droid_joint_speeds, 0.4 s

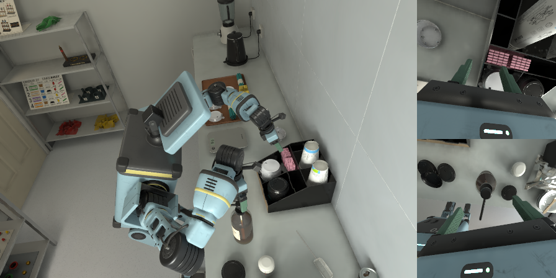R joints 159 57 -100 112 -56 106 38, 377 -281 308, 0 -1 -100, 35 -94 1, 110. L joints 124 19 -90 82 78 -84 68, 619 67 171, 41 0 -91, 5 -100 2, 62. Torso joints 436. Base. Camera 368 -860 1165, -6 72 -69, 99 -7 -15

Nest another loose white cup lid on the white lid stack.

[0.00, 0.00, 0.00, 0.00, 0.00, 0.00, 0.00, 0.00, -0.07, 0.72, 0.07, 0.69, 0.14, -0.12, 0.16, 0.38, 0.000, 0.000, 0.000, 0.000]
